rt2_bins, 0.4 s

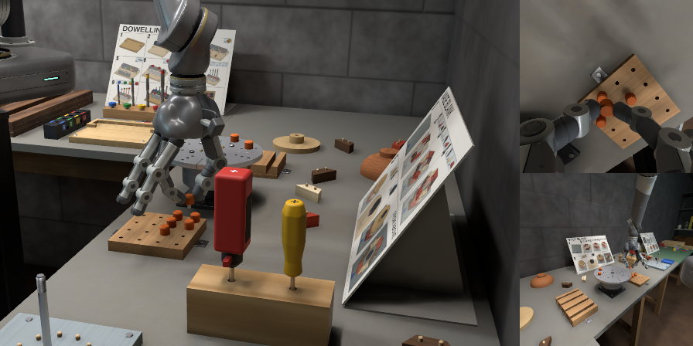R 549 91 98, 0 0 -100, -35 -94 0, 13, tips 0 -19 176, 30 106 171, 0 17 178, -30 107 171. Camera 1241 -630 478, -57 76 -33, 80 61 3

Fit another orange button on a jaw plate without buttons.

0 117 192 172 125 128 128 255 128 128 128 128 122 130 128 128 128 128 124 129
